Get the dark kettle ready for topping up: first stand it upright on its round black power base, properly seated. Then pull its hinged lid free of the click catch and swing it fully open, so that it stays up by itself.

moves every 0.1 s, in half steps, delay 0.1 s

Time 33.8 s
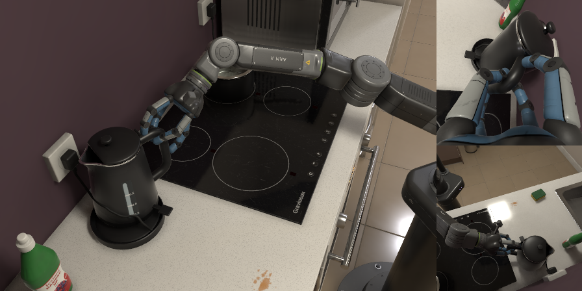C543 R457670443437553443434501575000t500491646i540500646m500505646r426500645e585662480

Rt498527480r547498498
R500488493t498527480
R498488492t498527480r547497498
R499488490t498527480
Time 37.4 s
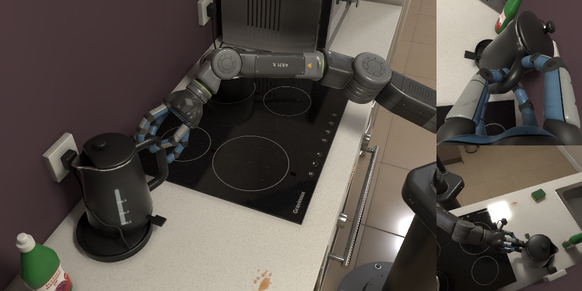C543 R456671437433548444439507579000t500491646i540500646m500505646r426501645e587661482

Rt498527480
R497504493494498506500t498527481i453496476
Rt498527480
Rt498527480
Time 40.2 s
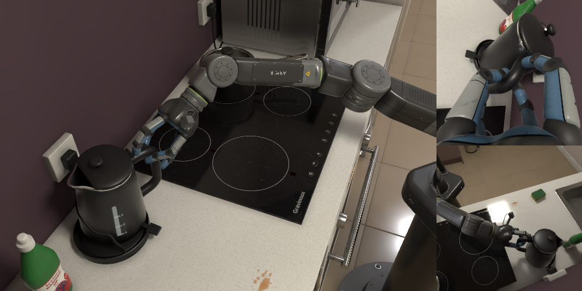C543 R454671428434552446432489572000t500491646i540500646m499505646r425498645e583661474

Rt498528479
Rt498528479i451491473
R500502493t498528479
Rt498528479i452491473
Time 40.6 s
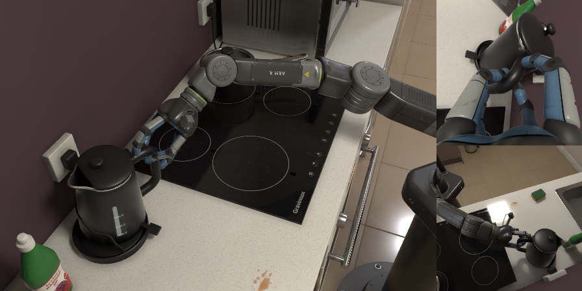C543 R454671428434551445431489572000t500491646i540500646m500505646r425499645e583662473

Rt498528479
Rt498528479
Rt498528479
R504504491493496510500t498528479
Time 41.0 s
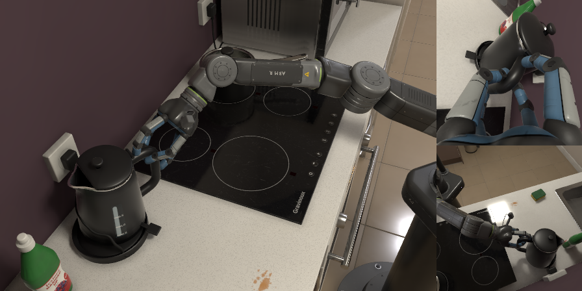C543 R454671428434551445431489572000t500491646i540500646m500505646r425499645e583662473

R508506488494496513500t498528479
R510508488495498516500t498528479
R512510486495498516500t498528479
R513512487493498514500t498528479i452490474
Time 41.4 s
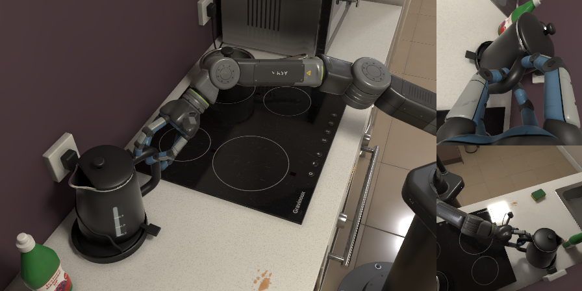C543 R455671428432549445432487572000t500491646i540500646m500505646r425499645e585661478

R512514486490498515500t498529478
R509514487490498512500t498529478i453490475
R506514487488498511500t498528478
R503514488487498508500t498528479i454491476
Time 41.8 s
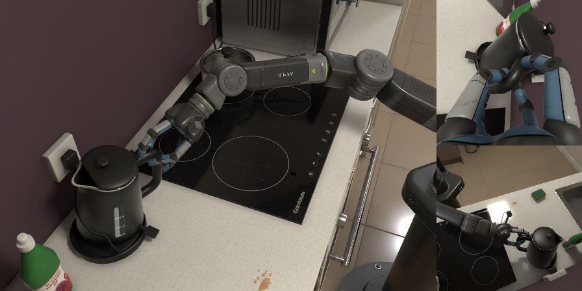C543 R456672427429545446434485574000t500491646i540499646m500505646r425500645e588660484

R503514492486498507500t498528479
R502514494486496507500t498529478i453491475m514465469r547498498
R501514496487496506500t498529478i454492476r547497498
R501512496487496506500t498529478
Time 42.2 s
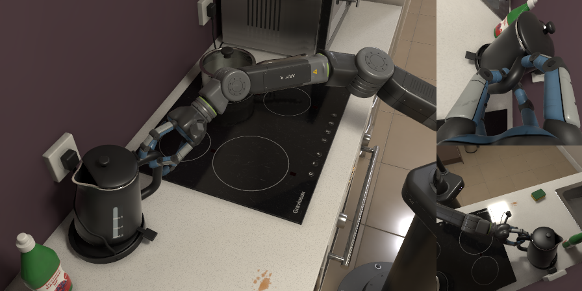C543 R456673427427541445436488576000t500491646i540499646m500505646r426501645e589661487

R499512494488496504500t498528479r547496498
R499510494t498528479
Rt498529478
Rt498529478r547495498
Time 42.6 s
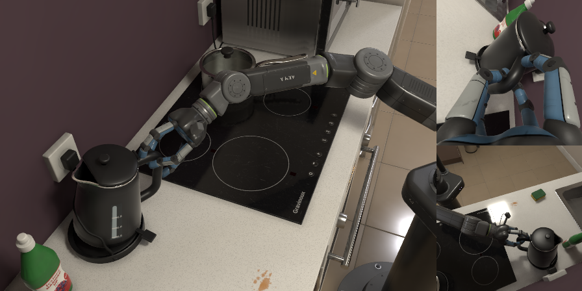C543 R456674427427538444437491577000t500491646i540499646m500505646r426501645e589662489

Rt498528478
Rt498528478i454493476m514466469
Rt498528478r547494498
Rt498528478
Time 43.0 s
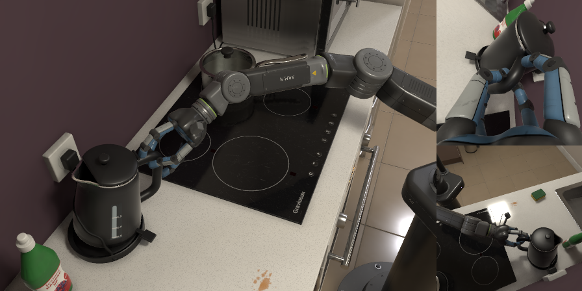C543 R456674427427538444437491577000t500491646i540499646m500505646r426501645e589662489

Rt498528478
R502506494t498528478
R501508498492494504500t498528478i454494476r547493498
R501508503491494503500t498528478
R500508507490494501500t498528478
R502506511491494499500t498528478m514466470
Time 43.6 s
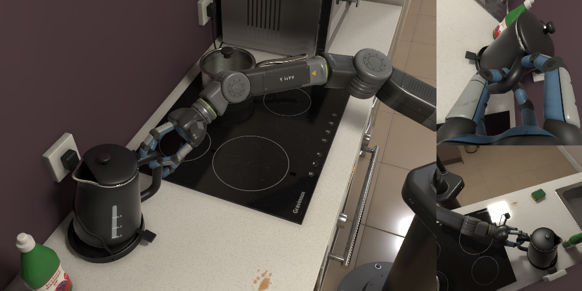C543 R456674428427538443436492577000t500491646i540499646m500505646r426500645e589663489

R503504514491494499500t498528478r547493498
R505502518492494497500t498528478
R508502520494494498500t498529478
R510500521495494497500t498529478
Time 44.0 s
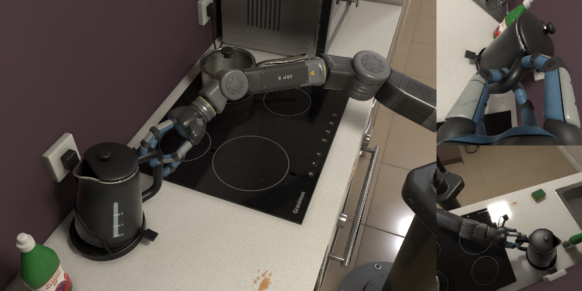C543 R456675430428537441435495576000t500491646i540499646m500505646r426499645e589665490

R511500524498494496500t498528478
R511498524499494494500t498529478
R510498525499494494500t498529478
R510498525499494494500t498529478
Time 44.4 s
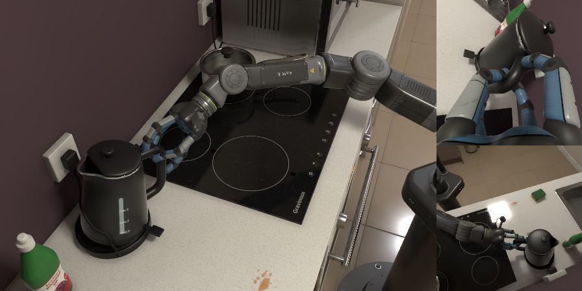C543 R458674433430539440434498575000t500491646i540499645m500505646r426498645e589666491

R507496526500494493500t498529478
R507496526500496493500t498529478
R503496524500496493500t498529477m514465469
R503496521502496494500t498529477
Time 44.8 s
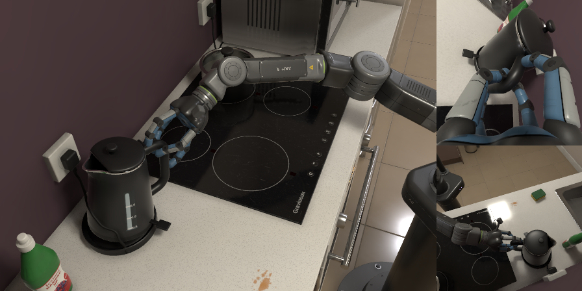C543 R459674437433541438432500573000t500491646i540498645m500505646r427498645e589666491

R502498518t498529477
R503498514t498529478
Rt499529478
Rt499529477m513465468
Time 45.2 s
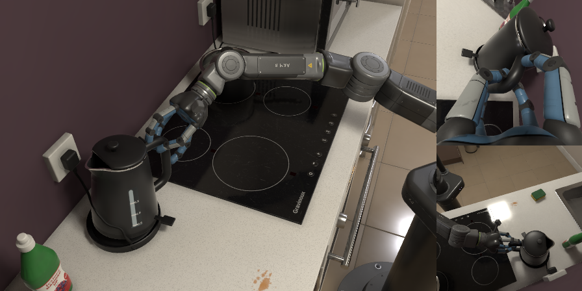C543 R459674439435543438431501573000t500491646i541498645m500505647r427498645e589666490

Rt499529477i453496476
Rt499529478i453496477r545496498
Rt499529478
Rt499529478
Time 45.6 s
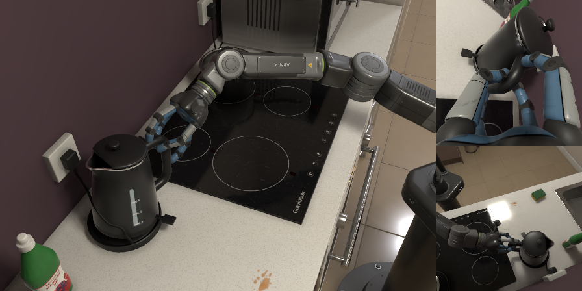C543 R459674440435544438431501572000t500491646i541498645m500505647r427498645e589666490

R499498502499500497500t499529478m513464468
R496496499502500494500t499529477
R492494497503502492500
R489492495507502490500
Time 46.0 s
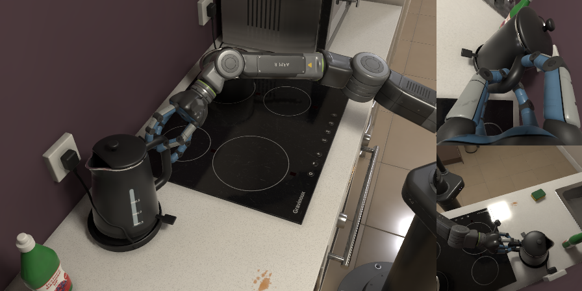C543 R459674440436544438431502573000t500491646i541498645m501505647r427498645e588666489

R491490496507504490500t499529478m513464467
R496490499508504491500
R499490504506504494500
R503492509505504496500t499529478i453498477m512464467
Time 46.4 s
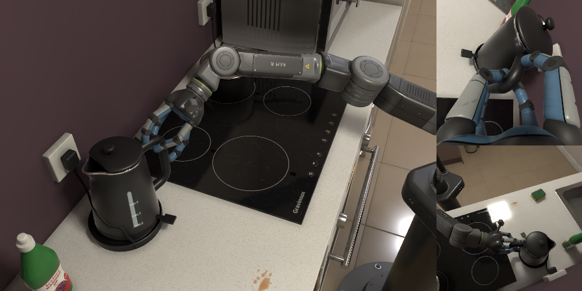C543 R457673439437551441433503574000t500491646i541497645m501505647r427499645e585663481

R503494514
R505496518t499529477i453499477
R505496518
R503496517
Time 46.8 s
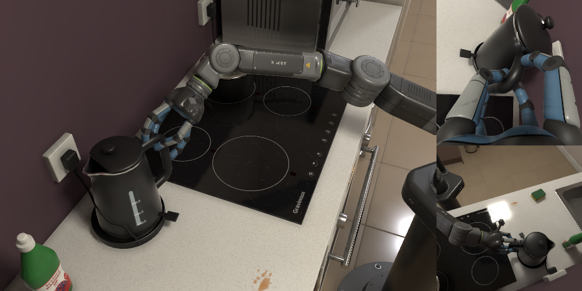C543 R458672440437553443434502575000t500492646i541497645m501506647r427499645e586663481

R503496514t499529478i453501477m512463466r544494498
hold
hold
hold
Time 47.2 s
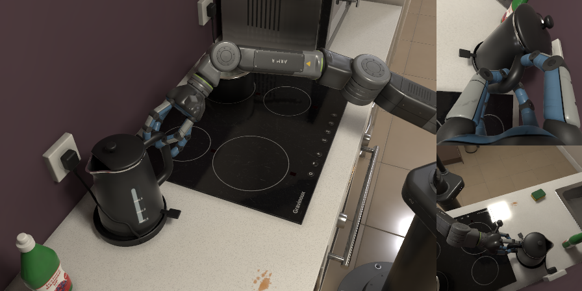C543 R458672442437553443433502575000t500492646i541497645m501506647r427499645e586663482

hold
Ri453502477m511463465r544493498
hold
R500498500499502502500
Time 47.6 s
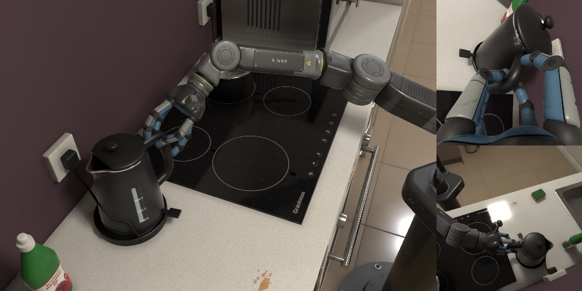C543 R458672442437553443433502575000t500492646i541497645m501506647r427499645e586663482

R500498493502502504500i453503477m511462465r544492498
R501500488506502506500
R501504484507502507500
R500506486506502506500
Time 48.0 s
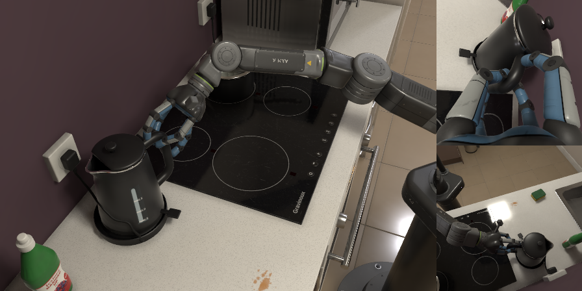C543 R459672441437554445434499575000t500492646i541498645m501506647r427498645e587661483

hold
R497508493
Rt500527479m511461464r544496498
hold
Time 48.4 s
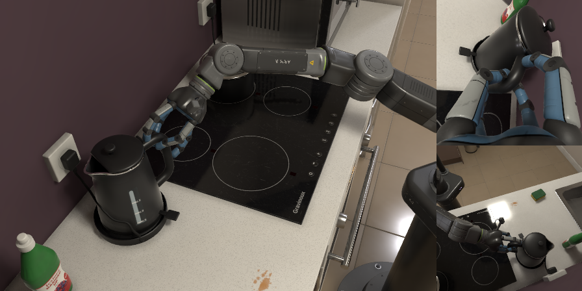C543 R459672440435555447434496575000t500492646i541499645m501506647r427496645e587660484

hold
R501504491496504502500m511461463r543498498
R505500489496510502500
R511500483496520502500
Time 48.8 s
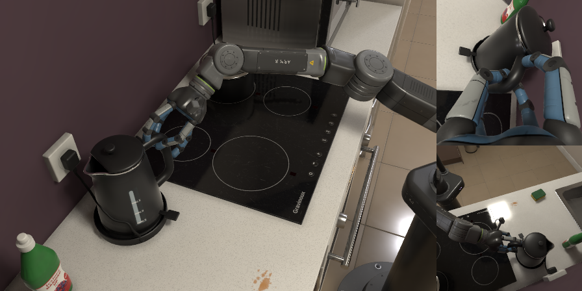C543 R459672440435555447435496576000t500492645i541499645m501506647r427496645e587660484

R517498478495526504500
R520500477495528504500
R519502479495524504500t500527480m511460462r543499498
R513506487497518505500
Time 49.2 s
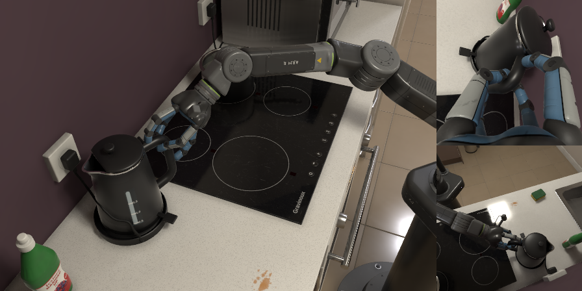C543 R460672438430555455444496583000t500492645i541499645m500506647r427497645e592654487

R509510497
R506510509498504503500
R503512517496498502500
R500512529497492501500t501526480m511460461r542499498
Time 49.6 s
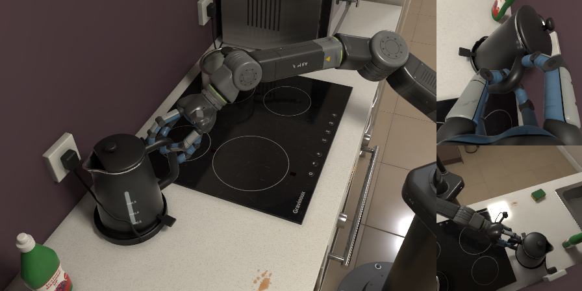C543 R462672437426554460450496587000t500492645i541498645m501506647r427498645e596650489

R498510539500486500500
R494510549503482499500
R492508555503480499500
R491508557503478499500t501526481m510460461r542501499
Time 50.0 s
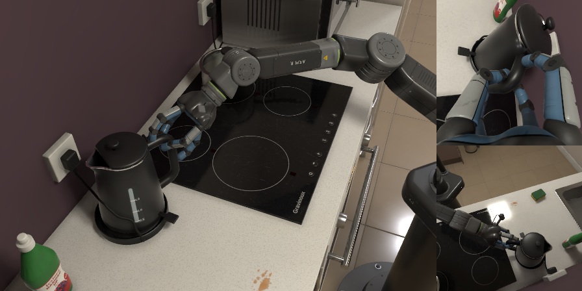C543 R462673440428552455445497584000t500492645i541498645m501506647r428497645e595654492

R490508556503478499500
R487508552503480499500
R488508547503482499500t501525481r542502498
R491510539503484499500
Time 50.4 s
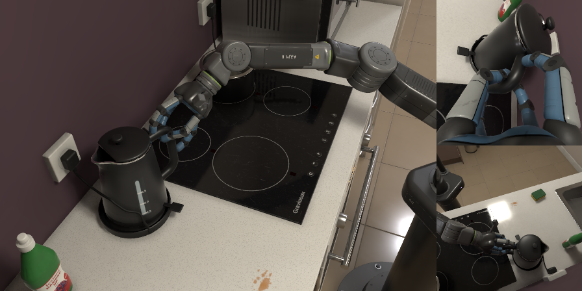C543 R461673447433553447436496577000t500492645i541498645m501506647r428497645e591661491

R493510532503488499500t501525482i453502478m510459460r541502499
hold
hold
Rt501525482r541503499
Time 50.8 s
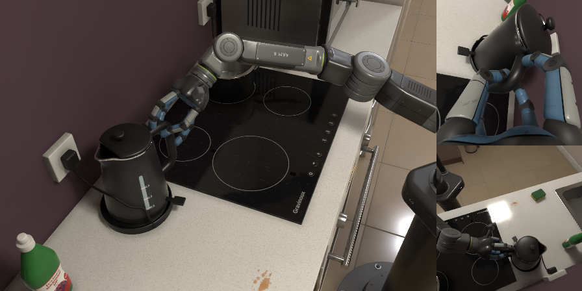C543 R460673451438553442430496572000t500492645i542498645m501506647r428497645e588664487

R499510509503500499500t501525482
Rt501525482r541504499
Rt502524482i452503478
R499510509t502524483
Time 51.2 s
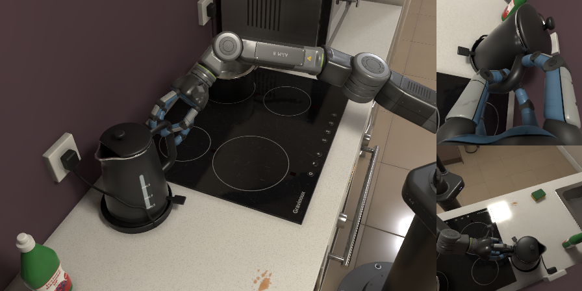C543 R460673452438552442430496571000t500492645i542498645m501506647r428497645e587664487

R501510513503498499500t502524483
R501510517t502524483r541504499
R503508521503496499500t502524483r541505499
R505508522t502524483
